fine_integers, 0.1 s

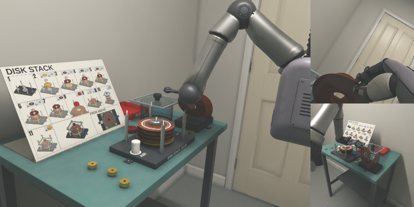R 449 -180 153, 36 -65 -67, -10 -74 66, 0, tips 12 34 104, 20 44 105, 5 44 105, -8 36 47. Base. Camera 48 738 388, 52 -81 -27, -84 -55 5
44853,-17962,15338,23547,477,4859,0,1180,3426,10375,1989,4384,10498,495,4393,10506,-830,3581,4726,0,0,0

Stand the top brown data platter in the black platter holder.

45093,-17941,14503,23376,389,4856,0,1324,4984,9689,1812,3727,10206,443,3695,10133,-828,3542,4720,10,-9,1
